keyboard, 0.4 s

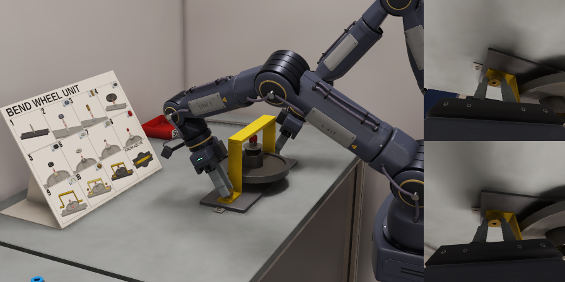R 176 626 1722, -46 88 11, -23 0 -97, 29. L 31 627 1453, 46 88 -10, 22 0 98, 29. Base. Camera 1527, 0 33 94, 100 1 0

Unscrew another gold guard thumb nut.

R> w1 q4 x9 L> d1 q4 x9
